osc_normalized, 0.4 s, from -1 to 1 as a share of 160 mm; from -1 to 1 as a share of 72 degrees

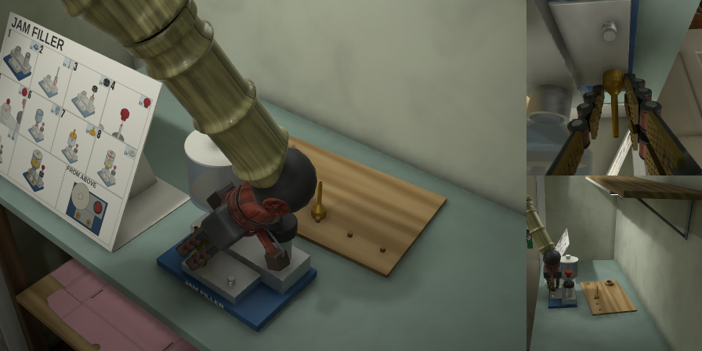R 619 5 69, -16 58 -80, -96 -27 0, 25. Camera 282 -686 810, 44 66 -62, 83 -55 0

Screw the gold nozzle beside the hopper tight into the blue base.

[-0.016, 0.010, 0.006, 0.004, 0.004, -0.459, 0.75]
